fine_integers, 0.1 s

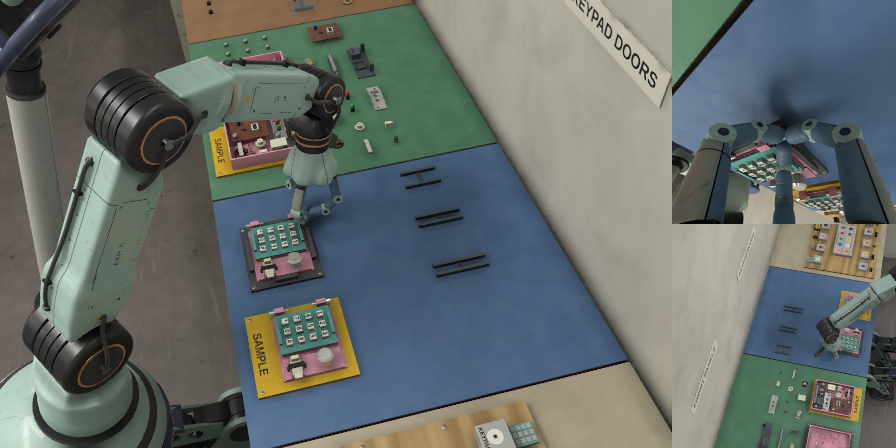R 372 220 15, -17 -15 -97, 43 -90 7, 5, tips 0 -9 133, 9 5 132, -10 6 132. Base. Camera 288 -640 936, 10 66 -74, 97 -22 -6
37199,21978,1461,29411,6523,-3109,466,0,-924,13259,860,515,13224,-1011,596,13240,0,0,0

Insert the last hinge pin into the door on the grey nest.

36873,21856,1444,28424,6187,-3430,0,0,-451,12883,316,191,12828,-311,117,12661,-6,-9,0
